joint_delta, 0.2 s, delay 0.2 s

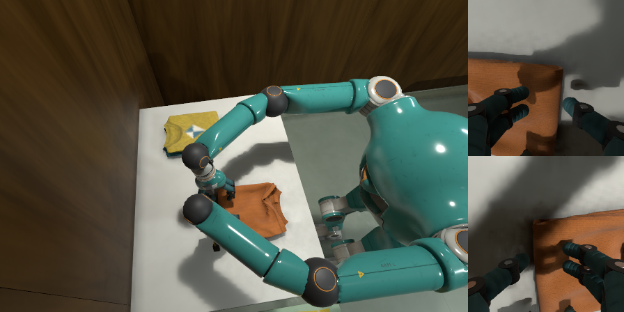R joints 118 35 -70 51 -80 99 44, 612 -55 831, -20 9 -97, -98 0 21, 38, tips 0 -28 146, 12 27 147, -12 27 147. L joints 120 34 -74 51 -77 98 44, 610 51 832, -21 -8 -97, 98 -1 -21, 39, tips 0 28 146, 12 -27 147, -12 -27 147. Torso joints 332. Base. Camera 587 301 1660, -4 -52 -85, -99 11 -2

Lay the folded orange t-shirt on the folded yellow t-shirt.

R499495499491499499497501t500500500i500500500m500500500 L499495499491499499494501t500500500i500500500m500500500 B500500500
